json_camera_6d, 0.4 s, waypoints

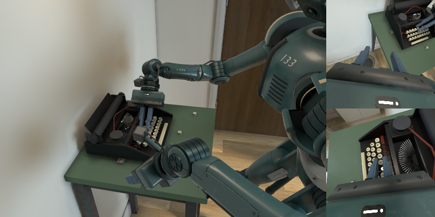R -65 59 932, -13 98 -14, -98 -10 18, 13. L -54 154 651, -49 32 82, 70 -42 58, 60. Base. Camera 1444, -3 -82 -58
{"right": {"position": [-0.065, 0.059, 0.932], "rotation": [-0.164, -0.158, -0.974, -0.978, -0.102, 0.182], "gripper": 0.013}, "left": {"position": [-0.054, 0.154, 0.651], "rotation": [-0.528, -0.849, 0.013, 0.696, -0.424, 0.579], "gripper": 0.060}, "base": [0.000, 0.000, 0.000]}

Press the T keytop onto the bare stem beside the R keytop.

{"right": {"position": [-0.061, 0.078, 0.949], "rotation": [-0.163, -0.149, -0.975, -0.979, -0.097, 0.179], "gripper": 0.000}, "left": {"position": [-0.054, 0.154, 0.651], "rotation": [-0.526, -0.851, 0.015, 0.699, -0.422, 0.577], "gripper": 0.060}, "base": [0.000, 0.000, 0.000]}
